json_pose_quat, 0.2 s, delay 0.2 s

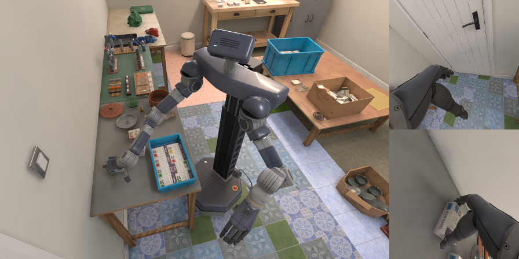R 633 -262 31, -26 -42 -87, 85 -53 0, 96, tips 15 -13 123, 24 106 124, 6 106 125, -10 40 66, -22 39 59. L 463 426 265, 10 -15 -98, -98 -21 -7, 96, tips 15 12 123, 21 -106 124, 4 -106 125, -13 -107 122, -28 -104 102. Base. Camera 740 505 1070, -47 -48 -74, -73 68 1
{"right": {"position": [0.633, -0.262, 0.031], "rotation": [0.125, 0.845, 0.468, -0.225], "gripper": 0.096, "thumb": [0.015, -0.013, 0.123], "index": [0.024, 0.106, 0.124], "middle": [0.006, 0.106, 0.125], "ring": [-0.010, 0.040, 0.066], "little": [-0.022, 0.039, 0.059]}, "left": {"position": [0.463, 0.426, 0.265], "rotation": [0.027, 0.773, -0.628, 0.088], "gripper": 0.096, "thumb": [0.015, 0.012, 0.123], "index": [0.021, -0.106, 0.124], "middle": [0.004, -0.106, 0.125], "ring": [-0.013, -0.107, 0.122], "little": [-0.028, -0.104, 0.102]}, "base": [0.000, 0.000, 0.000]}

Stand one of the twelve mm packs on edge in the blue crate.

{"right": {"rotation": [0.125, 0.845, 0.469, -0.225], "gripper": 0.091, "thumb": [0.015, -0.008, 0.125], "index": [0.024, 0.098, 0.126], "middle": [0.006, 0.101, 0.125]}, "left": {"rotation": [0.026, 0.773, -0.628, 0.088]}}
